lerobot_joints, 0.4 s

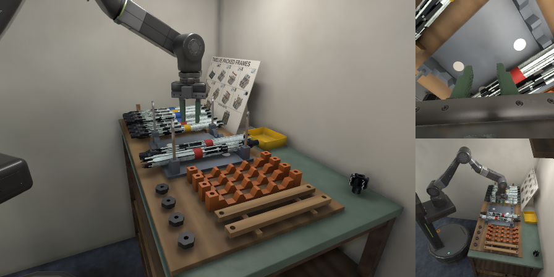R joints 35 55 64 0 62 -46, 527 -406 114, 0 0 -100, 20 -98 0, 37. Torso joints 443. Base. Camera -151 -734 343, 87 34 -37, 37 -93 1
{"j1.pos": 34.9, "j2.pos": 54.6, "j3.pos": 63.8, "j4.pos": -0.1, "j5.pos": 61.7, "j6.pos": -46.4, "grip.pos": 33, "t1.pos": 443.1, "forward.pos": 0.0, "left.pos": 0.0, "turn_left.pos": 0.0}

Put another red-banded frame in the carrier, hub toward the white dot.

{"j1.pos": 28.5, "j2.pos": 55.5, "j3.pos": 61.9, "j4.pos": 0.0, "j5.pos": 62.7, "j6.pos": -91.4, "grip.pos": 33, "t1.pos": 443.1, "forward.pos": -0.1, "left.pos": 0.0, "turn_left.pos": 0.0}
